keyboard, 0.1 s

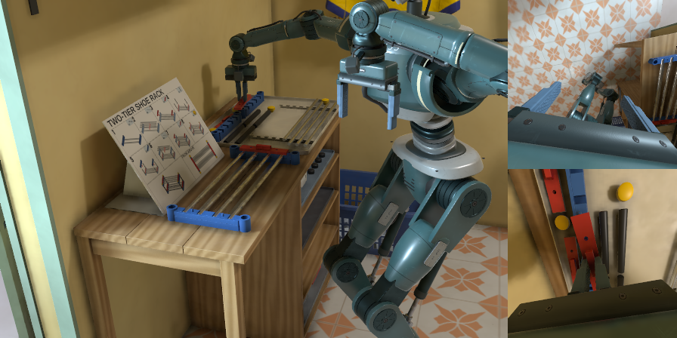R -79 690 2144, -1 100 0, 97 1 -23, 11. L 215 432 1170, 1 100 1, -72 0 70, 110. Base. Camera 784, -2 42 91, 100 5 0

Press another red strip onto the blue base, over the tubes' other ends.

R> x11 B 2 8 0.7
